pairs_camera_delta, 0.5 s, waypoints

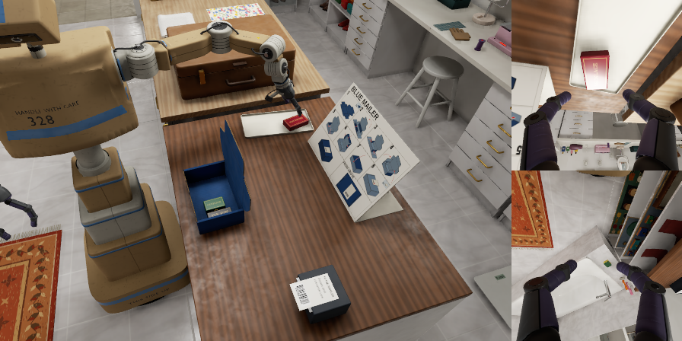R -672 166 984, 31 79 53, 89 -44 14, 61, tips 0 -39 146, 0 39 146. L 154 -264 1443, 35 46 82, -49 -65 58, 80, tips 0 48 146, 0 -48 147. Base. Camera 1865, 1 -67 -75

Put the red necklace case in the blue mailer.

R: position x=+0 y=+0 z=+0 grip=+1 thumb thumb_x=+0 thumb_y=+0 thumb_z=+0 index index_x=+0 index_y=+0 index_z=+0 | L: position x=+10 y=+24 z=+34 grip=+1 index index_x=+0 index_y=+0 index_z=+0 | base forward=+0 left=+0 turn_left=+0.0
